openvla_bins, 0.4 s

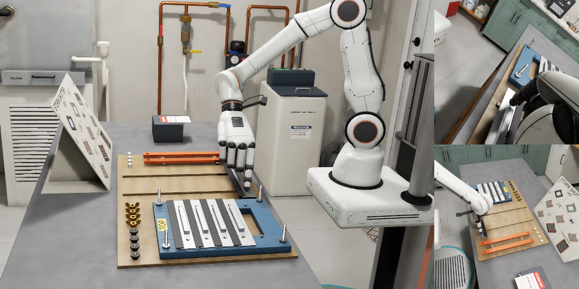R 73 92 1549, -5 94 34, 18 34 -92, 97, tips 22 -14 176, 21 147 177, 9 62 105, -14 57 93, -30 55 84. Base. Camera 645, 5 -94 -34

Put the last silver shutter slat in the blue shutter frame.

128 128 128 128 128 128 151 128 139 129 128 119 129 128 128 128 128 128 128 128 128 128 128 128 128
